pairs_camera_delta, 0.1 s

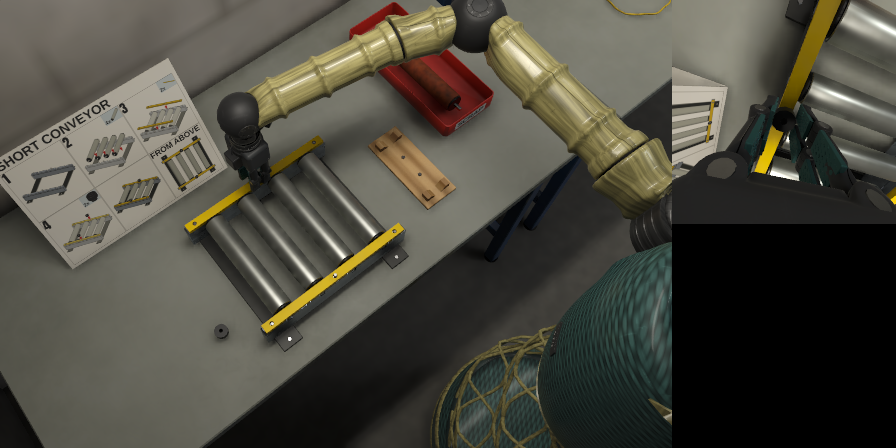R -180 -109 1434, 0 41 91, 67 67 -31, 27. Base. Camera 1371, -1 -41 -91

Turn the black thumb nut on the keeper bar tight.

position x=+0 y=+0 z=-1 rotation rx=-0.2 ry=-0.2 rz=+0.6 grip=-27 | base forward=+0 left=+0 turn_left=+0.0
